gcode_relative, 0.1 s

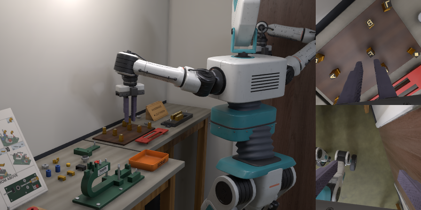R 280 -340 241, 0 0 -100, 0 -100 0, 128. L 443 335 71, 0 0 -100, -6 -100 0, 24. Base. Camera -1238 1365 632, 79 -56 -24, -57 -82 2

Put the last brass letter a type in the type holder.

T2 G91 G1 X-2.5 Y23.1 Z-0.6 A0.0 B0.0 C4.1 S24.0
